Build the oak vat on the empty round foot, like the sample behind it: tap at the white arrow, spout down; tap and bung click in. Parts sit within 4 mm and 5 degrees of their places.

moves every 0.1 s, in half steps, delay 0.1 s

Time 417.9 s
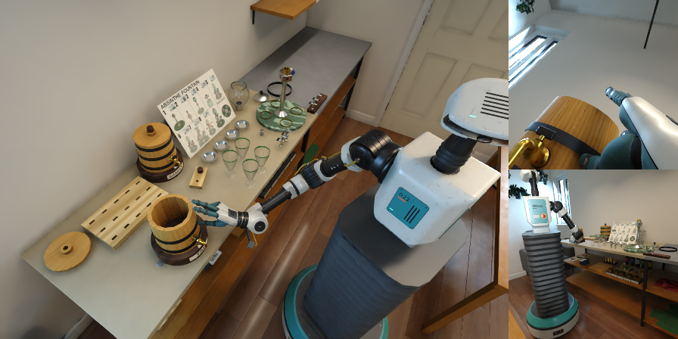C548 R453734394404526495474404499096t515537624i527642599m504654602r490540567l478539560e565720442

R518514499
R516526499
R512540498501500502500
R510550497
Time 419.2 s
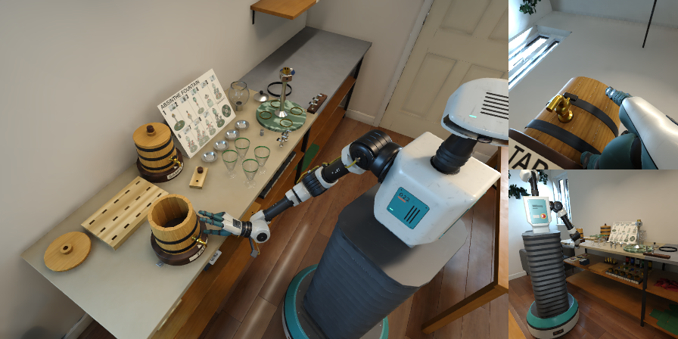C548 R456749394403525495475403499096t515537624i527642598m504654602r490540567l478539560e566724434

hold
R500496500
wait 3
R496500499
R492502500
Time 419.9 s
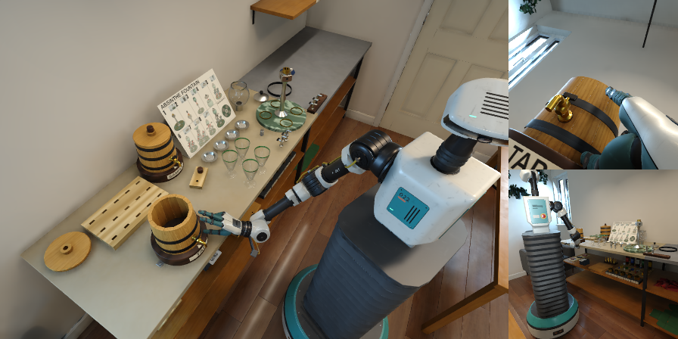C548 R456749394403525495475403499096t515537624i527643598m504654602r490540567l478539560e566724434

R490500501
R489498499
R491496498
R493492498
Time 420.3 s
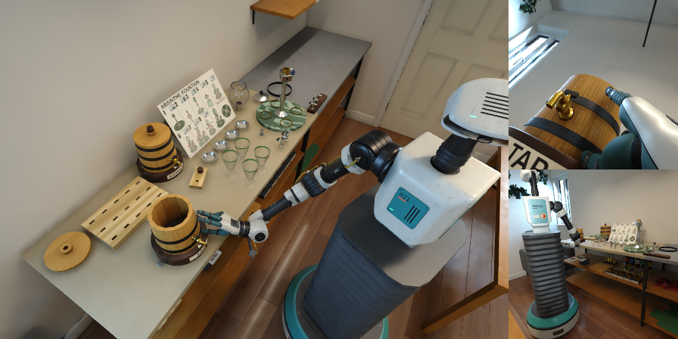C548 R454750394403525495475403499095t515538624i527643598m504654602r490540567l478539560e564724434

R491490498
R491488498
R491486498
R491486498
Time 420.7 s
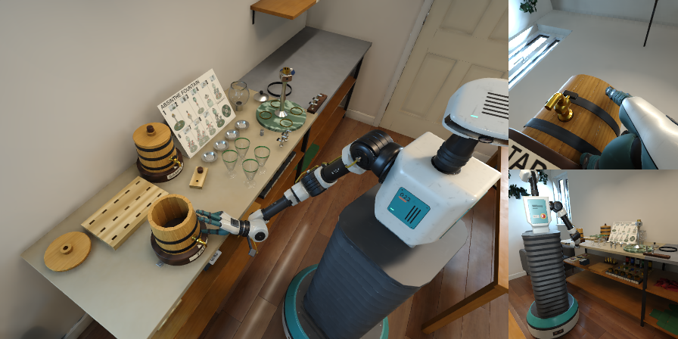C548 R454749394403525495475403499096t515535625i527643598m504654602r490540567l478539560e565724435

R491488498
hold
hold
hold
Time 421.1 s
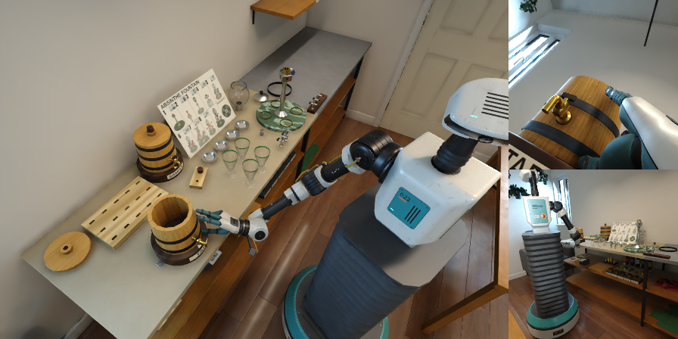C548 R454748394404526495474403499096t515532626i527643598m504654602r490540567l478539560e565723435

R491490497
R491488497
R493486498
R493486498
hold
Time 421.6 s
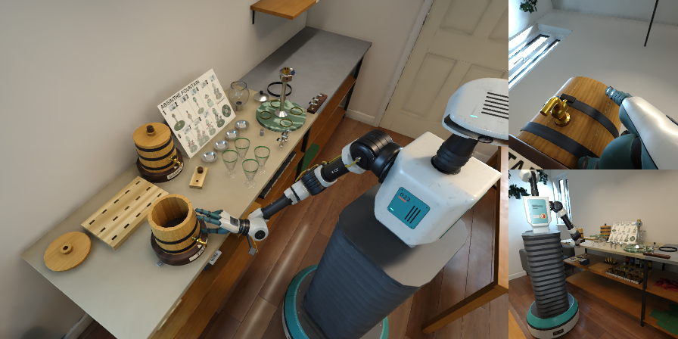C548 R454747394404526495474403499096t515530626i527643598m504654602r490540567l478539560e565723436

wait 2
R493488498
R491486498
R491486498
R491486497
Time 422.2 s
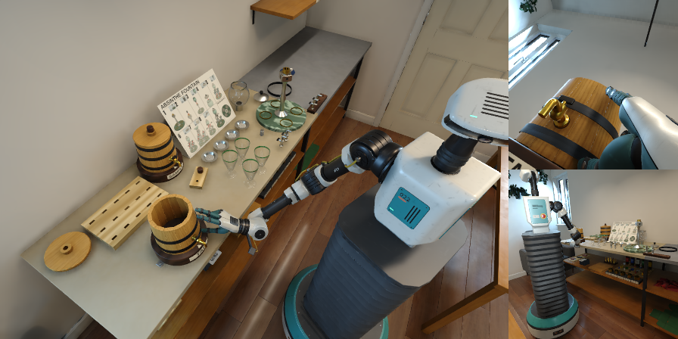C548 R453746394404526495474403499096t515529626i527643598m504654602r490540567l478539560e565723436

hold
hold
hold
R493488498
R491486498
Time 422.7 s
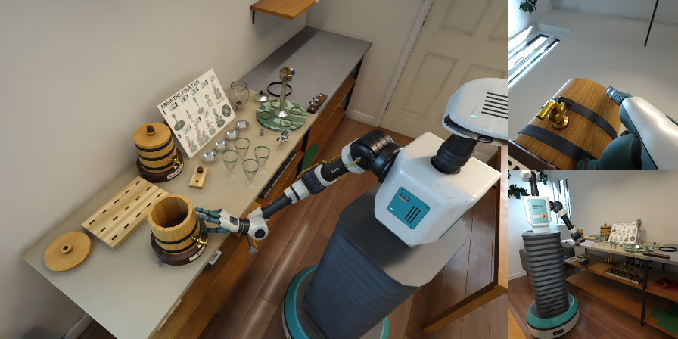C548 R453746394404526495474403499096t515528626i527643598m504654602r490540567l478539560e565723436

R491486497
R491486497
hold
hold
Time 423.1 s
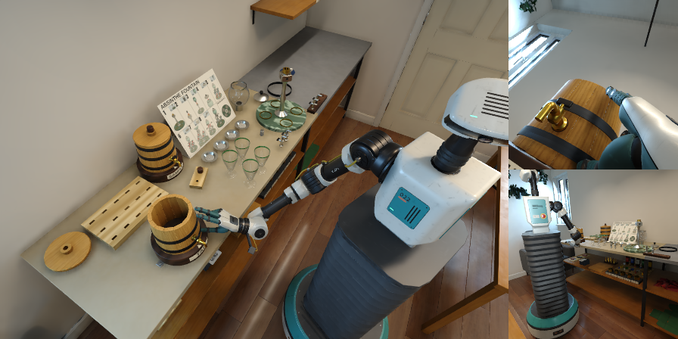C548 R453745394404526495474403499096t515526626i527643598m504654602r490540567l478539560e565723437

hold
R495496497
R499502498
R501506498
R503508497
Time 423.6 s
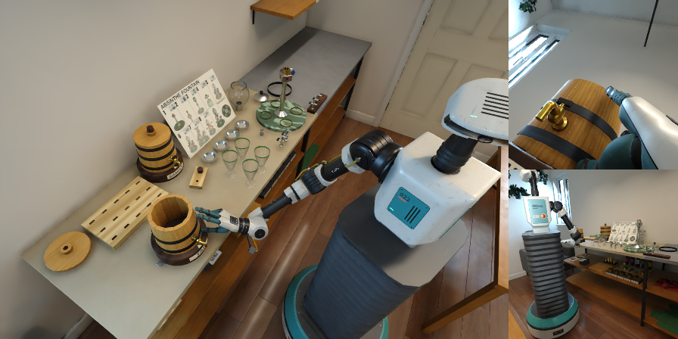C548 R453746394404526495474403499096t515529626i527643598m504654602r490540567l478539560e565723436

R508506498
R510504499
R516498499
R521494500
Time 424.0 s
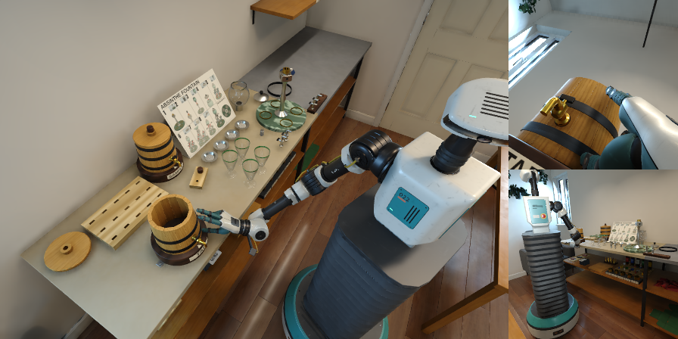C548 R455748394403525495475403499096t515537624i527643598m504654602r490540567l478539560e566724436

R523490499
R523486499
R516488499
hold
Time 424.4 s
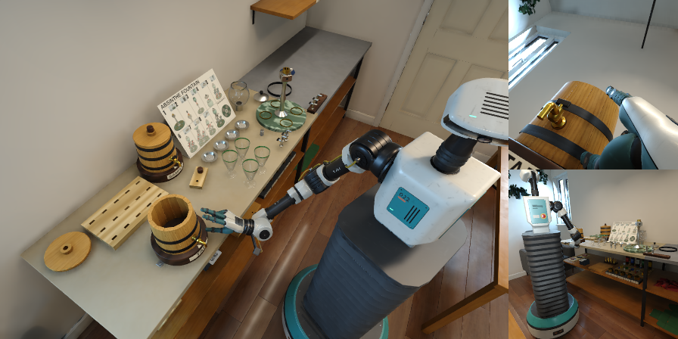C548 R459746394403525495475403499096t515537624i527643597m504654602r490540567l478539560e569723439

hold
hold
R510482499t500477500i498468523m502452523
R516462499499500498500i497451528m502441523
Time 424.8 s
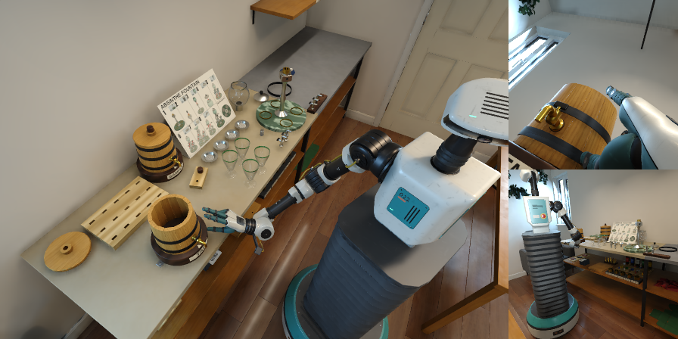C548 R460745394403525495475403499091t515533625i526636605m505642612r490540567l478539560e570723439

R515436500500502492500
R506416498499504482500i499478505
R494410495500504473500i500487500m500488500
R488416493498504467500i500488500m500488500
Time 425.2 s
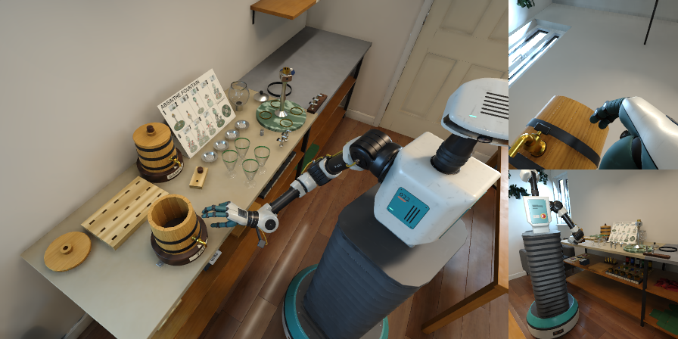C548 R462733395406534496466406500064t515515624i524594625m506595625r490540567l478539560e572720446

R481422493498506465500i500488500m500488500
R479434494499506463500t500508499i500498500m500499500r500500499
R477444494499506461500t500499500i500500501m500502500
R477454494500506458500t501508499i500494499m500495499
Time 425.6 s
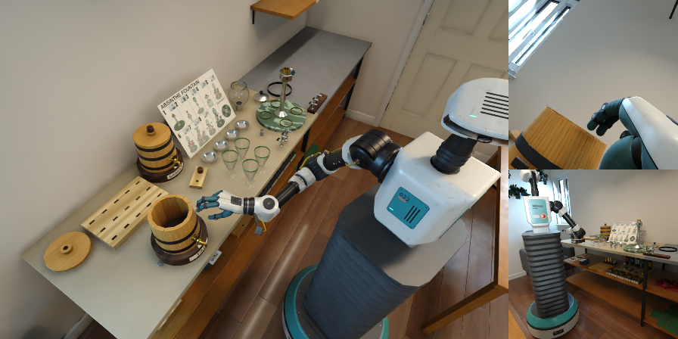C548 R458719394417556498444417502051t515518624i524583625m506584625r490540566l478539560e570717450

R475464493499508454500t502524494i499483498m500483497r500500497l501500498
R470470492500508450500t500497501i500498500m500495501r500500501l501500500
R470472490498508446500t499488502r500500501
R470474490500506446500
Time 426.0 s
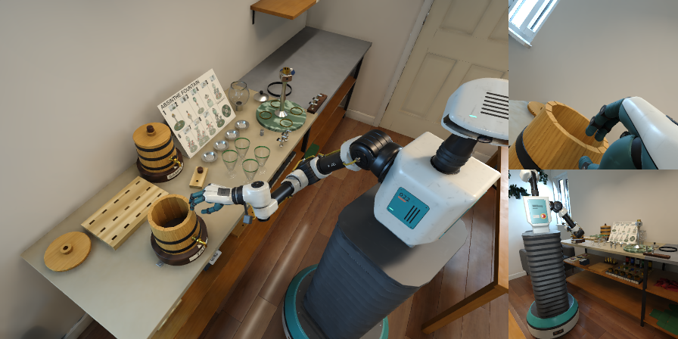C548 R453713393440580501420440506035t516525623i523575625m506576625r490540565l479539559e559717443

R472476492500506450500t500494500m500502500
R477480492499506456500
R482486495500506465500
R486490496500504473500
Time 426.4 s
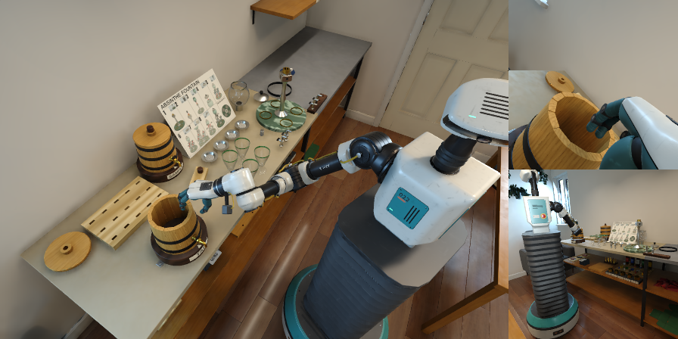C548 R449710391470595502405470510049t515515624i524579626m506579625r490540566l479539560e543714431

R489496497499502477500
R493498496499502482500
hold
hold
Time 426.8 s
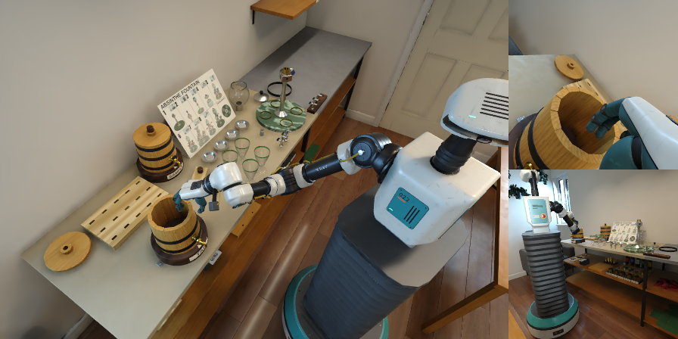C548 R447710391485599502402485512050t515515624i524579626m506579625r490540566l479539560e535710423

hold
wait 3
R502494501
hold
hold
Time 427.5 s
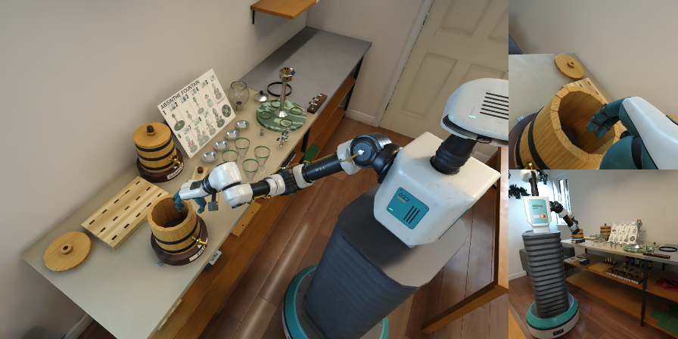C548 R447709391485599502402485512050t515515624i524579626m506579625r490540566l479539560e535710423

hold
R505514496
R507532496
R508544498
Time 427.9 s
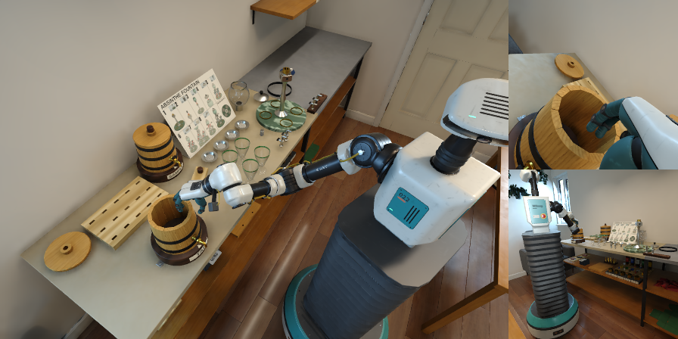C548 R447713391485599502402485512050t515515624i524579626m506579625r490540566l479539560e536712424

R510542497
R511530497
R516514497
R516502497
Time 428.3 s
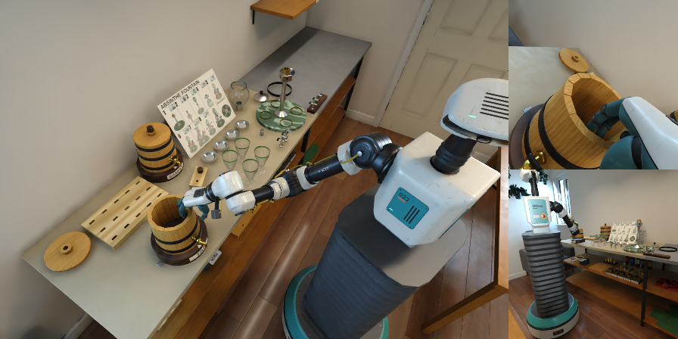C548 R449720391485599502402485512050t515515624i524579626m506579625r490540566l479539560e540714425

R516498497
R514496498
R514496498
R515496500
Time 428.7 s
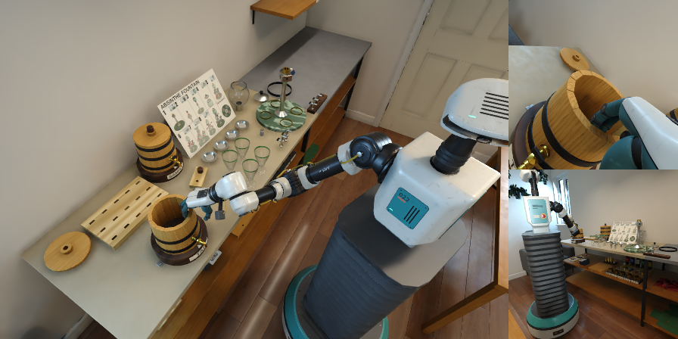C548 R451720390485599502402485512051t515515624i524581626m506581626r490540566l479539560e541715425

R516496497
R518496499i500497499m500496499
R518496497i499495499
R514496498m500493499
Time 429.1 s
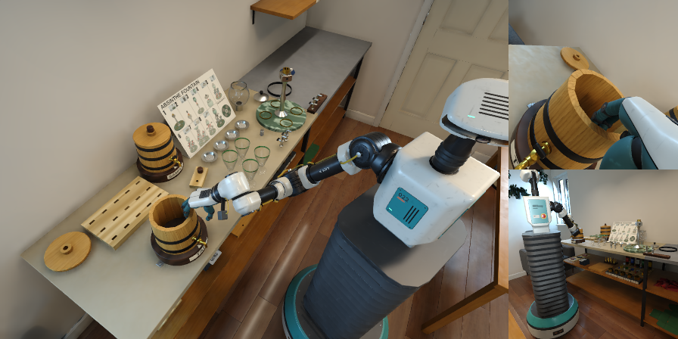C548 R453720390485599502402485512055t515514624i524585625m507585626r490540566l479539560e543716427

Ri499491500m500491499
Rm500490498
Ri499489499m499488498
Ri499488499
Ri499487499m499487498
R508496500t500496500i499492499m500491498
R500496500
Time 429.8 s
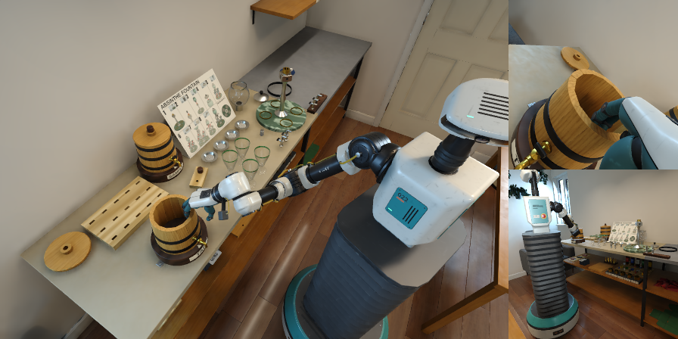C548 R453720390485599502402485512055t515514624i524583625m506584626r490540566l479539560e543716427

R494496500
R485494500i499493500
R482486501i499495500
R482474501i500498500m499497499
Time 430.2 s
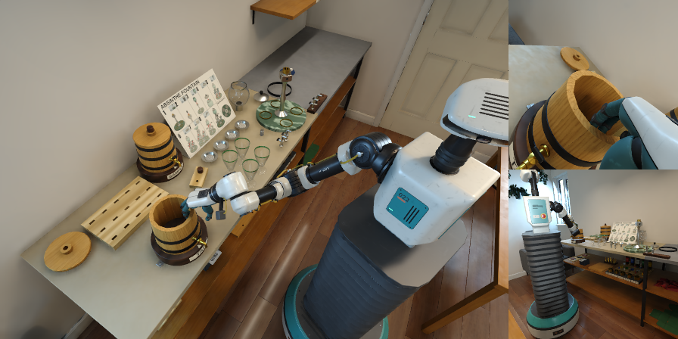C548 R451719390485599502402485512051t515511624i523576625m506577624r490540566l479539560e541715425

R485464500i500505501m500503501
R492454500i501506500m500507501
R498456499i501505500
hold
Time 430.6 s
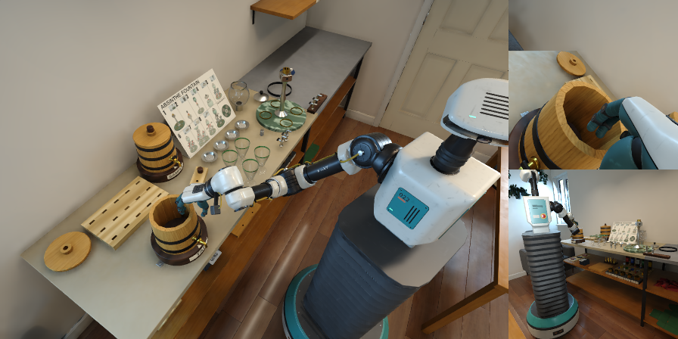C548 R448712391485599502402485512056t515511624i524582625m506582625r490540566l479539560e536712424

Ri500502500
Ri500501500
R502496499
R502488499t500512500i500489500m500490500
R499474498500498500500i500488500m500489500
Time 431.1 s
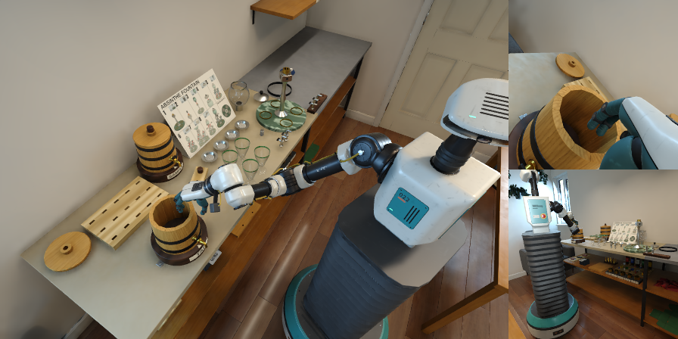C548 R448710391485599502402485512052t515513624i524581625m506580625r490540566l479539560e535711423

R494456495501492502500t500512500i500488500m500489500
R487440491501486502500i500496500m500493500
R481428487501480502500t501510498i499495499m500495499r500500499l500500499
R476418482501476502500t500501500i500497500m500498500r499500500l500499500
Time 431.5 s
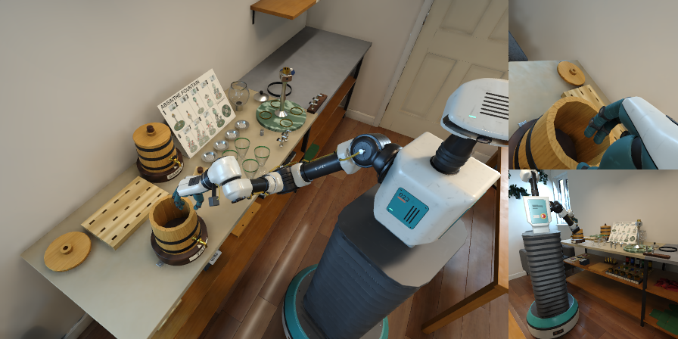C548 R445700389484599501401484504028t515526624i524569625m506568625r490540566l479539559e530706422

R473414481499474502500t500502500i500496500m500497500r500500501
R472416483499472502500t501517495i499492498m500492498r500500499l500500499
R477428486499476502500t500501500i500498500m500498500r501500500l500501500
R484444488499482502500t501514496i499493498m500494498r500500499l500501499
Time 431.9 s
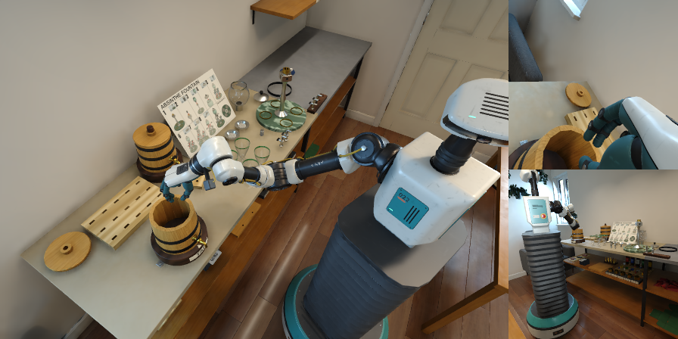C548 R439684386483599497403483485011t516537622i523562624m506562623r490540565l479539559e521697418

R491460492501488502500t499492503i501503502m500503502r500500501l500500501
R497480497501494502500
Ri501504501
hold
